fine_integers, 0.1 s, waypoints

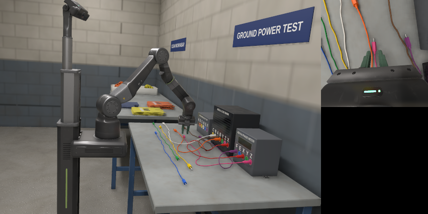R 589 213 888, 5 34 -94, 99 -14 0, 22. Base. Camera 84 -1546 1370, 18 97 -17, 98 -17 7
58900,21300,88796,-21822,-18922,-3935,2196,0,0,0

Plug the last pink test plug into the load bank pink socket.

59019,22591,85915,-21857,-18886,-3945,1896,-25,2,-5
